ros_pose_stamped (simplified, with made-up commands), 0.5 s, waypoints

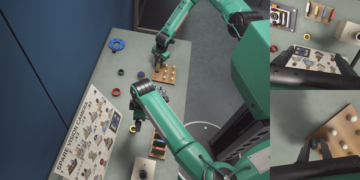R 339 -491 39, 0 1 -100, -58 82 0, 28. L 589 -15 277, 1 0 -100, 34 94 1, 110. Base. Camera 724 383 1115, -14 -54 -83, -98 21 3
right_pose: {position: {x: 0.3385, y: -0.4907, z: 0.0393}, orientation: {x: -0.304, y: 0.953, z: 0.002, w: 0.003}}
right_gripper: {position: 0.0279}
left_pose: {position: {x: 0.5893, y: -0.0154, z: 0.2772}, orientation: {x: 0.173, y: 0.985, z: 0.003, w: 0.003}}
left_gripper: {position: 0.1100}
base: {forward: 0.0000, left: 0.0000, turn_left: 0.000}

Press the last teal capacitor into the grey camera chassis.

right_pose: {position: {x: 0.3386, y: -0.4910, z: 0.0402}, orientation: {x: -0.304, y: 0.953, z: 0.003, w: 0.003}}
right_gripper: {position: 0.0000}
left_pose: {position: {x: 0.5892, y: -0.0152, z: 0.2772}, orientation: {x: 0.173, y: 0.985, z: 0.003, w: 0.003}}
